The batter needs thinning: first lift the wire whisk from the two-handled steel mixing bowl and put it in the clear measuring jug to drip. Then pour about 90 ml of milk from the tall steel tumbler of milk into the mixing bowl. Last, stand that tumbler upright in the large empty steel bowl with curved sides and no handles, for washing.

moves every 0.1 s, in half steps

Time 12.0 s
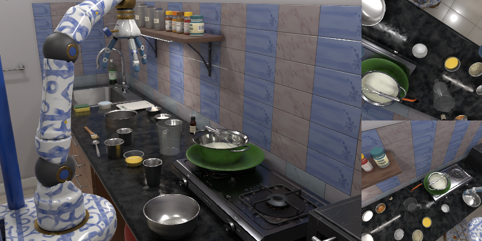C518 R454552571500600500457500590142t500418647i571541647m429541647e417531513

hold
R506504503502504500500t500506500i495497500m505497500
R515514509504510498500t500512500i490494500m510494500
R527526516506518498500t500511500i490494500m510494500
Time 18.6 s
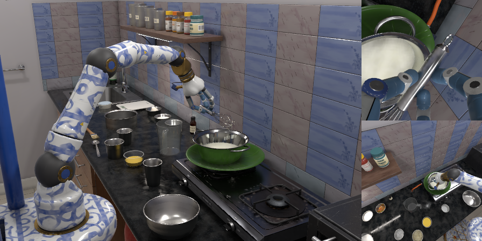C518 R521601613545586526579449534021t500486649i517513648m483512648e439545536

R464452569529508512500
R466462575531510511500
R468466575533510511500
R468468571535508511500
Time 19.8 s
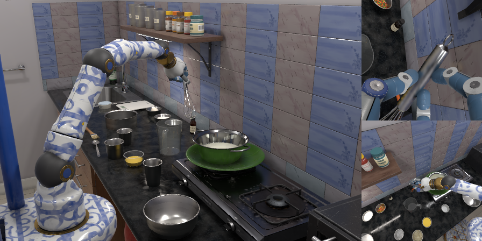C518 R500582656536558573592465483021t500486649i517513648m483513648e436546541

R472492545535508509500
R471496543535508511500
R471500541533510511500
R471504539533510511500
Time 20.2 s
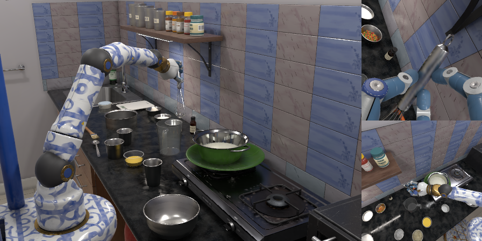C518 R494581666537541583593479469021t500487649i517513648m483513648e434546542

R469508537533508509500
R473510532531508509500
R474510530527506510500
R480510524523506506500
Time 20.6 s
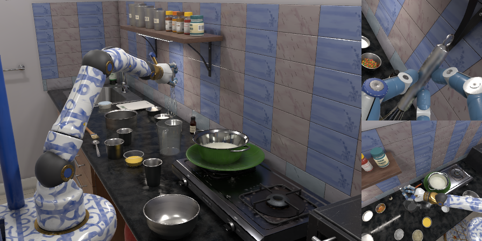C518 R489583673539525588592494461021t500487649i517513648m483513648e434548544

R487508515514504505500
R491504507508502503500
hold
hold
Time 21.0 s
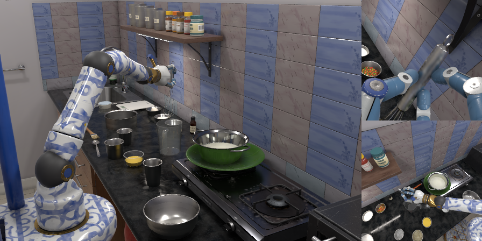C518 R487584674541521589591497459021t500487649i517513648m483513648e434549545

hold
R500518498
R498542496
R500566498498500502500
R500582502496500504500
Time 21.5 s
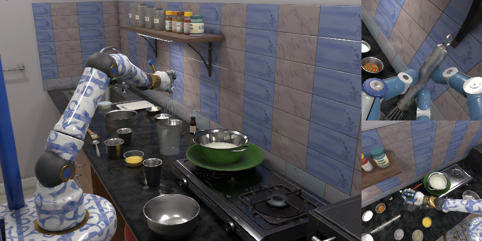C518 R487592674540521589591498459021t500487649i517513648m483513648e437550546

R503592508493500507500
R505592514490500505500
R505586514488500505500
R505578514488500505500
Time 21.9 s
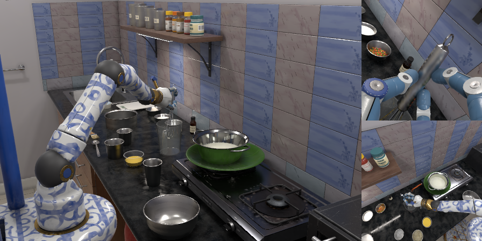C518 R488612677540529587591499459021t500487649i517513648m483513648e441558553

R505566512490500505500
R507554509490500505500
R505546508490500505500
R503536508492500503500
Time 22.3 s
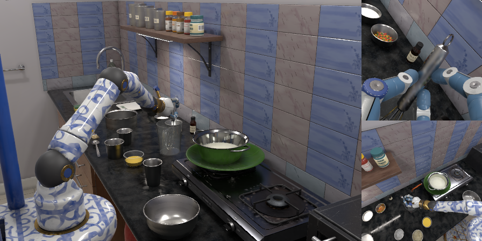C518 R489625679538537585591499459021t500487649i517513648m483513648e442564558

R502520504
R500506500498500500500
hold
hold
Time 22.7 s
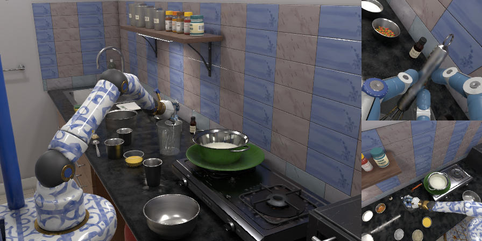C518 R489628680538539584591498459021t500487649i517513648m483513648e442566559

R502498502t500507497i500497499m500498499
Rt500503499i500499500m500499500
R500498500t500499500i501500500m499500500
R498494494i501500500m499499500
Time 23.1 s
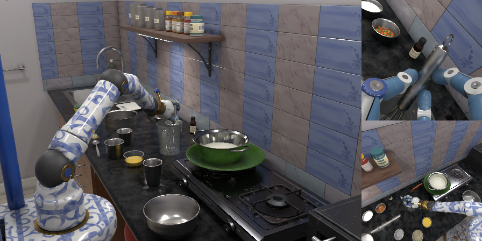C518 R489628680538539584591498459023t500485649i517514648m483514648e442566559

R491484483t500499500i502500500m498500500
R486474471t500494499i504501500m496501500
R480462457t500489498i508502499m492503499
R477456444498500502500t500485498i511504499m489504499
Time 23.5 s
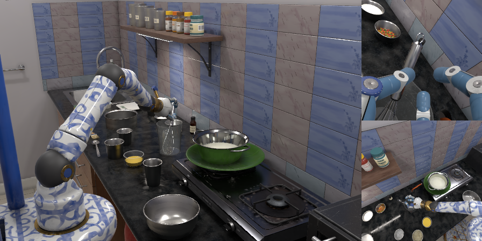C518 R486623674538539584591498459031t500480648i521514648m479514648e440559554

R476456430493502507500t500484499i514506499m486506499
R475464422485504509500t500484499i515508499m484508499
R479478419477504514500t500483500i516509500m484509500
R485492419471506516500t500483500i516509500m484509500
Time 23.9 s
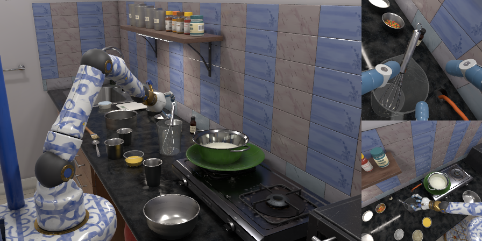C518 R481616657537549579591500458070t500459647i538522647m462522647e432545542

R489498421467508519500t500485500i514508500m486508500
R487498421468508521500i508504500m492504500e432474482
R487498421468508521500i503501500m498501500
R491500418467508519500i499499500m501499500
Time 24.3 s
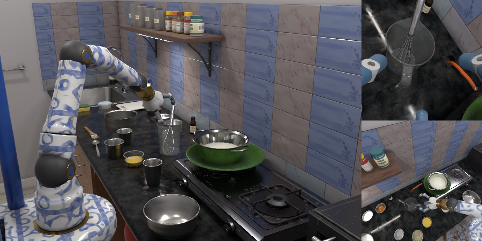C518 R478616640532570564588503453098t500445647i550529647m450529647e419539537

R489500421467508519500m502499500
R489502421465508519500
R491506420465508519500
R490510423467508519500
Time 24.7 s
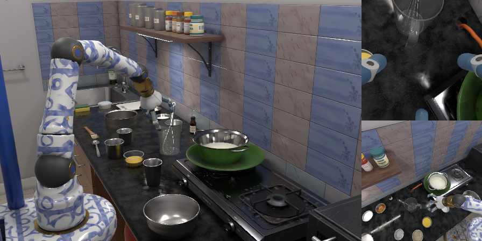C518 R475617622524586544585503447096t500445647i549528647m451528647e415536532

R488518423468508521500
R489528421468508521500
R490540423467506519500
R490550423467506519500
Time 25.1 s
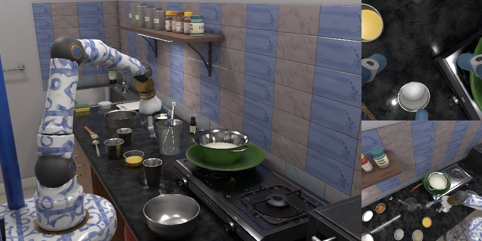C518 R472623604513596523582503442096t500445647i549528647m451528647e416536530

R490556427469508519500
R493554434471506516500
R494544450479504512500
R495530466485504509500
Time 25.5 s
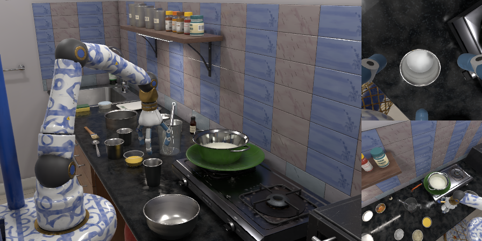C518 R470635590502600504579501438096t500445647i549528647m451528647e418538534

R497516482
hold
hold
hold
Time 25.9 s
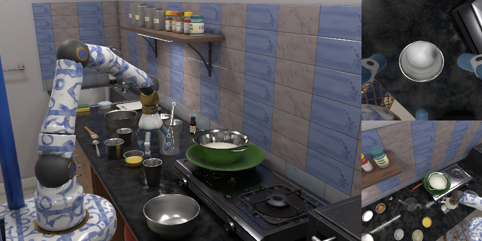C518 R470637588500600500578500438096t500445647i549528647m451528647e418538535

R500516500t500503500i496498500m504498500
R500532502
R500546504t500503500m504498500
R500554502t500502500i498499500
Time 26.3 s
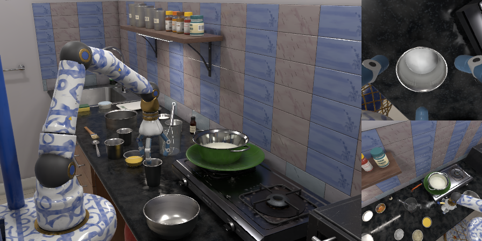C518 R470645588500600500578500438089t500448647i545526647m455526647e420540538

R500556500t500501500i497498500m503498500
R498552500t500509499i487492498m512492498
R500544500t500503500i497498500m503498500
R500532500t500499500i503502500m497502500
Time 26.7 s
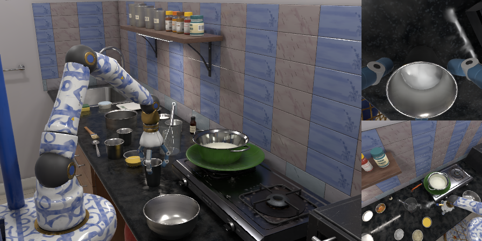C518 R470655588500600500578500437075t500453647i539522646m462522646e422544544

R500518500
hold
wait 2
R500500500t500503500i498499500m502498500
R500502500t500505500i496497500m504497500
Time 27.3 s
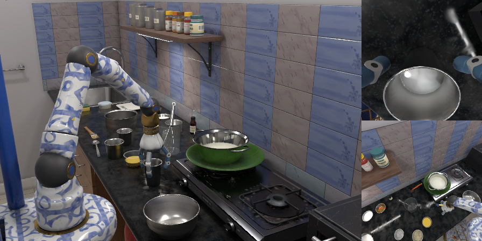C518 R469657588500600500578500438085t500450647i544525647m456525647e422544545

Rt500505500
Rt500505500i496498500m504498500
R500500500t500505500i496498500m504498500
Rt500505500i495498500m504498500
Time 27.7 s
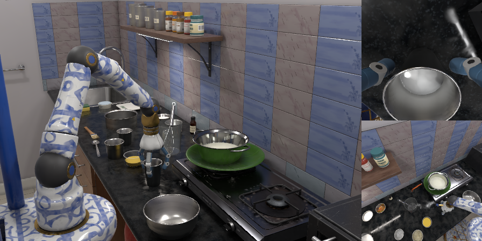C518 R469657588500600500578500438073t500456647i539523647m461522647e422544545

Rt500505500i496498500m504498500
Rt500505500i496497500m504498500
Rt500505500i496497500m504498500
Rt500505500i496497500m504497500
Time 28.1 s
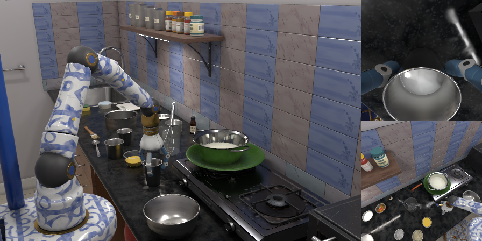C518 R469657588500600500578500438062t500462647i535520647m465520647e422545545

Rt500501500i495498500m505497500
Ri499500500m505497500
Rt500504499i496498499m504498499
Rt500511497i489494497m510494497
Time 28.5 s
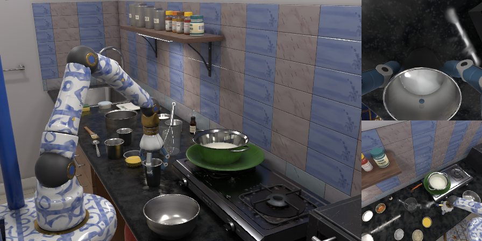C518 R469657588500600500578500438059t500463647i533519647m468518647e422545545

Rt500516495i482490494m517491494
R500498500t500516495i481489493m518490493
R500484498m518489493
R500468500
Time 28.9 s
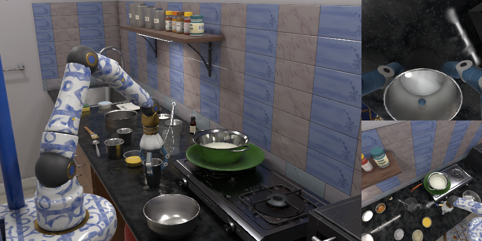C518 R469656588500600500578500438056t500465646i532519646m469518646e422544544

R500454500i482488494
R500444500
R500438500
R500442500
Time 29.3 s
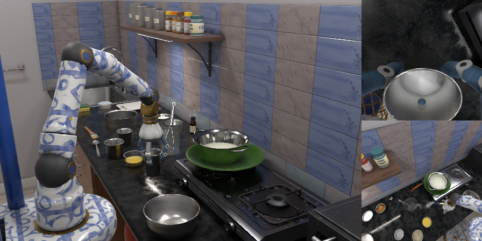C518 R469645588500600500578500438056t500465646i532518646m469518646e420540539

R500452500
R500466500
R500482500
hold
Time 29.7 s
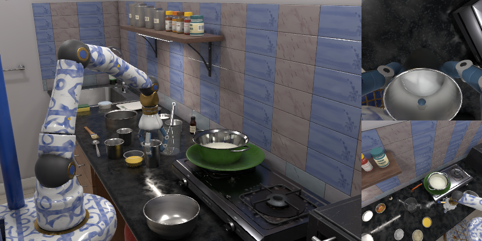C518 R469637588500600500578500438056t500465646i532518646m469518646e419539536

hold
R506482500
R512462499500500498500
R518444499
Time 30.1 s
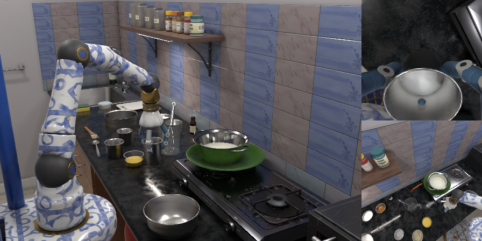C518 R471633588501600500578500438056t500465646i532518646m469518646e419538535

R522434500502500496500
R534422499503500494500
R544414498503500490500
R560420499507500483500
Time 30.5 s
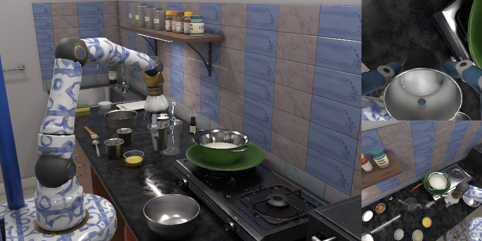C518 R478617588505600502578497438056t500465646i532518646m469518646e419536530

R574436500508500477500
R588454499512500471500
R596472502513500467500
R597486504513500467500
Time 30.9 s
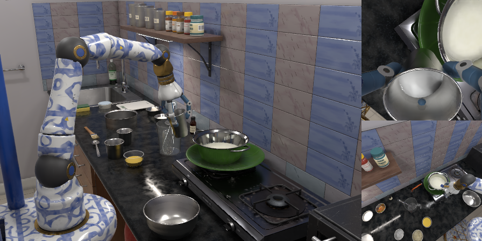C518 R497606588525596510576487437056t500465646i532518646m469518646e420536529

R597496506513500467500e507506513
R597502508513500467500
R593504510513500467500
R588508515511500469500
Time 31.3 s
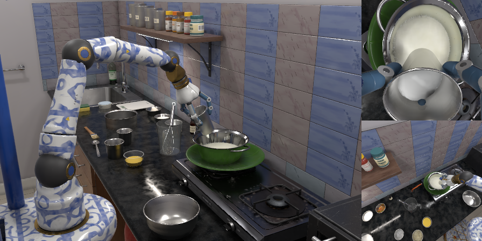C518 R519606590547587518572475435056t500465646i532518646m469518646e424538533

R584510519511500469500
R578512524512500471500
R572512524510500473500
R560512523510500475500
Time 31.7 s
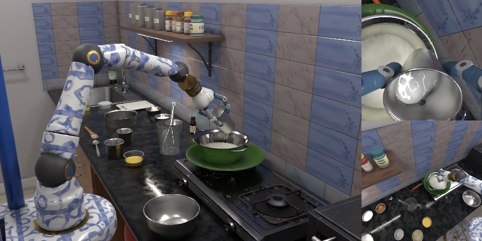C518 R537608595563574524566466433056t500465646i532518646m469518646e429543540

R546512520510500475500i481489493
R527510512510498477500
R510510505510498479500
R504508502508500479500
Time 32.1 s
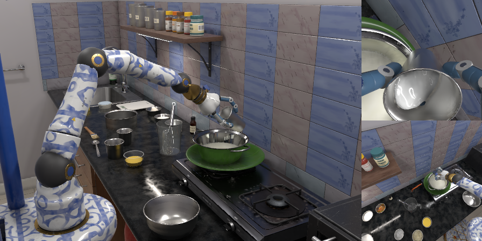C518 R544610598574561529560460431056t500465646i531518646m469518646e430546543

R502510502506500479500
R502510502506500481500
R500508500507500483500
R498508500507500485500
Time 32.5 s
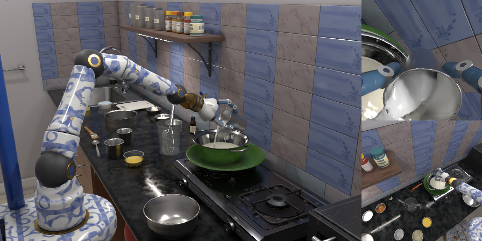C518 R545612598581549532554456428056t500465646i531518646m468518646e426548548

R498508500507500485500
R500508498505502486500
R500508498505502486500
R498508500507500485500
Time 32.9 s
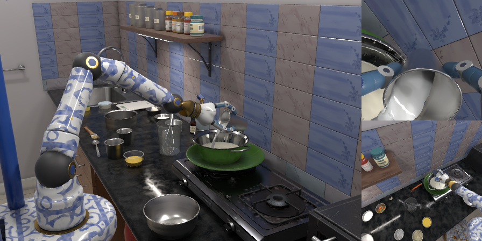C518 R545613598586538533549454426056t500465646i531518646m468518646e424551553

R498508498507500485500
R498506498505500486500
R498506498503500488500
R500504498
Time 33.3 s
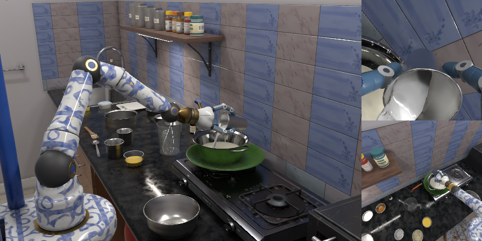C518 R545615598589528535545452425056t500465646i531518646m468518646e422555558

hold
hold
hold
hold
